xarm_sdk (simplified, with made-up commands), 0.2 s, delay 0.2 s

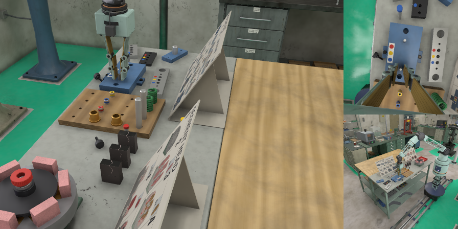R 850 -392 910, 0 0 -100, 1 -100 0, 22. Base. Camera -253 -853 1515, 81 18 -56, 23 -97 2
arm.set_servo_cartesian([849.7, -392.3, 909.9, -179.9, 0.0, 0.5])
arm.set_gripper_position(105)
base.move(0.0, 0.0, 0.0)

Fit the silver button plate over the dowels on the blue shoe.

arm.set_servo_cartesian([849.5, -392.1, 948.0, -179.9, -0.1, 0.5])
